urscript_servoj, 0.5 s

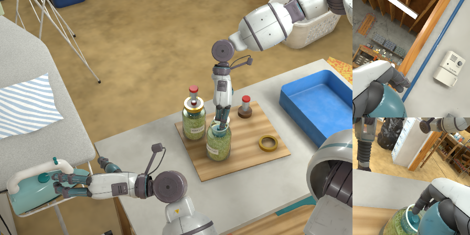R joints 101 41 -117 93 131 -56 -89, 595 -118 185, 0 0 -100, -50 87 0, 50, tips 22 10 153, 21 107 155, 8 54 93. L joints 9 44 8 132 -15 -69 117, 628 502 473, 95 0 -31, -10 -95 -31, 119, tips 21 14 152, 30 -130 154, 6 -130 154. Torso joints 555. Base. Camera -82 897 1481, 46 -51 -73, -77 -64 -4
servoj([1.7670, 0.7098, -2.0367, 1.6250, 2.2912, -0.9813, -1.5544]) # right
rq_move(147) # right
set_thumb([0.022, 0.010, 0.153]) # right
set_index([0.021, 0.107, 0.155]) # right
set_middle([0.008, 0.054, 0.093]) # right
servoj([0.1589, 0.7686, 0.1449, 2.2981, -0.2695, -1.2059, 2.0406]) # left
rq_move(0) # left
set_thumb([0.021, 0.014, 0.152]) # left
set_index([0.030, -0.130, 0.154]) # left
set_middle([0.006, -0.130, 0.154]) # left
set_torso([0.555])
set_base([0.000, 0.000, 0.0000])

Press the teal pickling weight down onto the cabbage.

servoj([1.7570, 0.7087, -2.0347, 1.6206, 2.2867, -0.9769, -1.5575]) # right
rq_move(148) # right
set_middle([0.008, 0.054, 0.092]) # right
set_thumb([0.021, 0.013, 0.152]) # left
set_base([0.000, 0.000, -0.0002])
